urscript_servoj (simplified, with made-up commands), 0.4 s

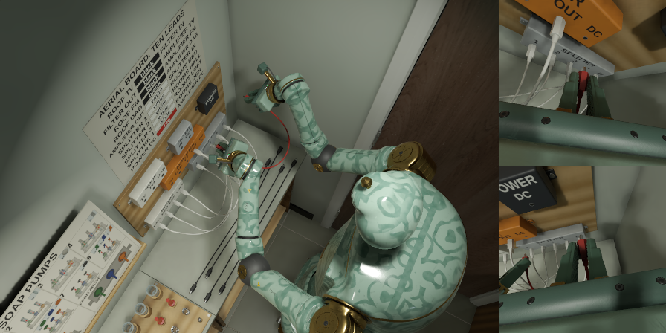R joints 46 2 8 112 57 -141 48, 576 -290 398, 70 0 -71, 0 -100 -1, 14. L joints 57 -7 -55 77 34 -81 98, 596 -127 298, 71 -35 -61, 0 -87 50, 14. Torso joints 396. Base. Camera 171 392 1593, 22 -36 -91, -87 -49 -2
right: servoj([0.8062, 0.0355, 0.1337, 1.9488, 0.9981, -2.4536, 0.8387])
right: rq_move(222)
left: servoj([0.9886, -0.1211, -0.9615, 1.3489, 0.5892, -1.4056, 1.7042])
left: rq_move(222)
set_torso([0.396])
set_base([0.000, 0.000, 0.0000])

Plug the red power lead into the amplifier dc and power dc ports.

right: servoj([0.8124, 0.0491, 0.1167, 1.9305, 0.9874, -2.4290, 0.8196])
right: rq_move(254)
left: servoj([1.0038, -0.1437, -0.9794, 1.2473, 0.5530, -1.2983, 1.6714])
left: rq_move(254)
set_base([0.000, 0.000, 0.0002])
